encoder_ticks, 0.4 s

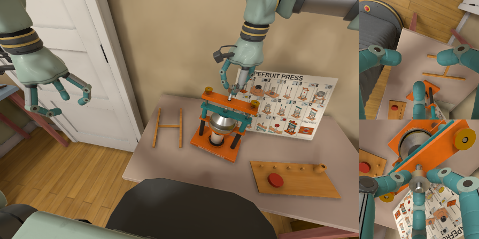R joints 118 20 -103 82 -99 108 -158, 526 -78 329, 1 2 -100, 100 6 1, 22, tips 0 -20 146, 18 9 146, -15 9 146. L joints 131 73 -99 121 -117 139 49, 333 371 339, 1 0 -100, 64 77 0, 50, tips 0 33 133, 28 -16 134, -28 -16 134. Torso joints 326. Base. Camera 104 18 600, 67 13 -73, 20 -98 0
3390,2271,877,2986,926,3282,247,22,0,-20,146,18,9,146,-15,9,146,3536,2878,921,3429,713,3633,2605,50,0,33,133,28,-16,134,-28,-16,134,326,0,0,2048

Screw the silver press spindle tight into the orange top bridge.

3367,2277,878,3007,917,3257,273,8,0,-10,141,1,1,137,3,1,136,3536,2879,921,3430,713,3633,2604,50,0,33,133,29,-16,134,-28,-16,134,326,0,0,2048
